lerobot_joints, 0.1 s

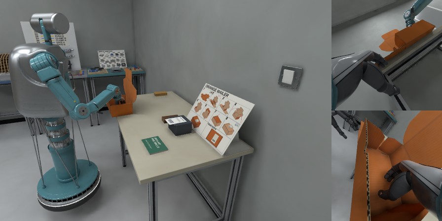R joints 29 13 -38 99 -148 72 167, 461 -26 797, 1 0 -100, 58 82 0, 40, tips 14 22 124, 20 77 125, 4 76 125. L joints -15 19 -4 62 -9 69 21, 334 269 711, 84 -37 -40, -36 18 -92, 78, tips 16 0 124, 21 -93 126, 4 -94 125. Torso joints 299. Base. Camera 309 -1383 1366, 33 86 -40, 93 -36 1
{"right_j1.pos": 29.3, "right_j2.pos": 12.9, "right_j3.pos": -37.8, "right_j4.pos": 99.5, "right_j5.pos": -147.6, "right_j6.pos": 72.0, "right_j7.pos": 166.5, "right_grip.pos": 42, "right_thumb_x.pos": 14.0, "right_thumb_y.pos": 21.7, "right_thumb_z.pos": 123.6, "right_index_x.pos": 20.3, "right_index_y.pos": 77.4, "right_index_z.pos": 124.9, "right_middle_x.pos": 3.8, "right_middle_y.pos": 76.2, "right_middle_z.pos": 125.0, "left_j1.pos": -15.2, "left_j2.pos": 19.3, "left_j3.pos": -4.2, "left_j4.pos": 62.5, "left_j5.pos": -8.7, "left_j6.pos": 69.3, "left_j7.pos": 20.9, "left_grip.pos": 82, "left_thumb_x.pos": 15.6, "left_thumb_y.pos": -0.1, "left_thumb_z.pos": 124.4, "left_index_x.pos": 20.9, "left_index_y.pos": -93.2, "left_index_z.pos": 125.5, "left_middle_x.pos": 4.0, "left_middle_y.pos": -93.6, "left_middle_z.pos": 125.3, "t1.pos": 299.0, "forward.pos": 0.0, "left.pos": 0.0, "turn_left.pos": 0.0}

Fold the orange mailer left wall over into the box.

{"right_j1.pos": 29.0, "right_j2.pos": 12.9, "right_j3.pos": -38.1, "right_j4.pos": 98.6, "right_j5.pos": -147.5, "right_j6.pos": 72.0, "right_j7.pos": 166.2, "right_grip.pos": 44, "right_thumb_x.pos": 15.6, "right_thumb_y.pos": 18.5, "right_thumb_z.pos": 124.2, "right_index_x.pos": 20.7, "right_index_y.pos": 75.9, "right_index_z.pos": 124.9, "right_middle_x.pos": 4.1, "right_middle_y.pos": 76.4, "right_middle_z.pos": 125.5, "left_j1.pos": -13.6, "left_j2.pos": 18.2, "left_j3.pos": -4.6, "left_j4.pos": 61.4, "left_j5.pos": -8.9, "left_j6.pos": 68.7, "left_j7.pos": 20.2, "left_grip.pos": 75, "left_thumb_x.pos": 15.6, "left_thumb_y.pos": -5.1, "left_thumb_z.pos": 124.4, "left_index_x.pos": 21.0, "left_index_y.pos": -89.2, "left_index_z.pos": 125.5, "left_middle_x.pos": 4.0, "left_middle_y.pos": -89.6, "left_middle_z.pos": 125.3, "t1.pos": 298.5, "forward.pos": 0.1, "left.pos": 0.0, "turn_left.pos": 0.0}
